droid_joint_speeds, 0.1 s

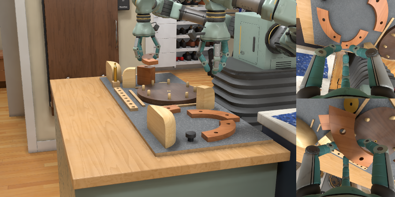R joints 106 28 -90 89 -118 122 102, 521 -134 156, -1 -1 -100, -13 99 -1, 52, tips 0 -31 146, 36 20 147, -24 15 146. L joints 126 62 -103 105 -116 130 -49, 424 363 201, 0 0 -100, 71 -71 0, 24, tips 0 20 147, 17 -10 147, -17 -9 147. Torso joints 279. Base. Camera 975 1565 479, -26 -93 -28, -96 27 0

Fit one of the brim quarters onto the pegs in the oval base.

[-0.35, -0.17, 0.10, -0.02, -0.22, -0.18, 0.84, 0.74, 0.000, 0.000, 0.000, 0.000, 0.000, 0.000, 0.000, 0.000, 0.000, 0.00, 0.00, 0.00, 0.01, 0.00, 0.00, 0.01, 0.83, 0.000, 0.000, 0.000, 0.000, 0.000, 0.000, 0.000, 0.000, 0.000, 0.000, 0.000, 0.000, 0.00]
